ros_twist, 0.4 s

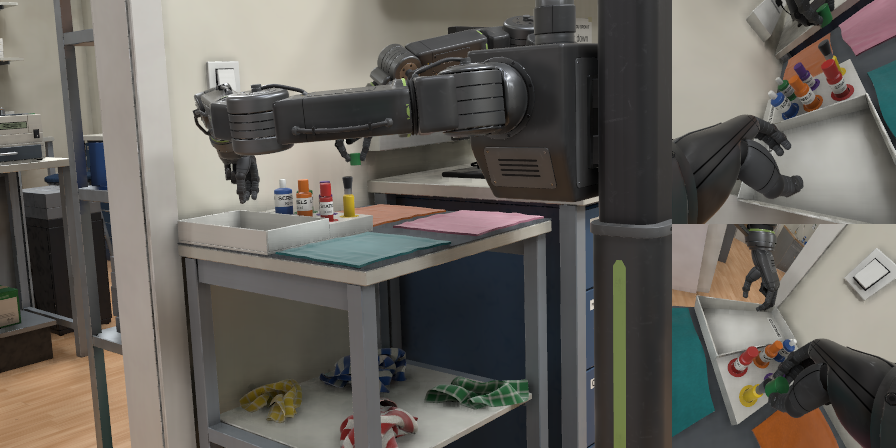R 529 -30 957, -1 1 -100, 86 50 -1, 14, tips 13 24 104, 20 52 105, 5 50 105, -9 36 47, -18 35 43. L 618 187 898, 0 0 -100, -53 85 0, 35, tips 13 -15 104, 20 -63 105, 5 -63 105, -8 -34 55, -18 -33 50. Base. Camera -671 1260 1095, 69 -71 -15, -72 -69 -5

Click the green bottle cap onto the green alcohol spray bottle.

right_twist: {linear: {x: 0.147, y: 0.011, z: -0.001}, angular: {x: -0.02, y: -0.01, z: -0.23}}
right_gripper: {position: 0.000}
right_thumb: {thumb_x: 0.000, thumb_y: 0.000, thumb_z: 0.000}
right_index: {index_x: 0.000, index_y: 0.000, index_z: 0.000}
right_middle: {middle_x: 0.000, middle_y: 0.000, middle_z: 0.000}
right_ring: {ring_x: 0.000, ring_y: 0.000, ring_z: 0.000}
right_little: {little_x: 0.000, little_y: 0.000, little_z: 0.000}
left_twist: {linear: {x: 0.000, y: 0.000, z: 0.000}, angular: {x: 0.00, y: 0.00, z: 0.00}}
left_gripper: {position: 0.035}
left_thumb: {thumb_x: 0.000, thumb_y: 0.000, thumb_z: 0.000}
left_index: {index_x: 0.000, index_y: 0.000, index_z: 0.000}
left_middle: {middle_x: 0.000, middle_y: 0.000, middle_z: 0.000}
left_ring: {ring_x: 0.000, ring_y: 0.000, ring_z: 0.000}
left_little: {little_x: 0.000, little_y: 0.000, little_z: 0.000}
cmd_vel: {linear: {x: 0.000, y: 0.000}, angular: {z: 0.000}}
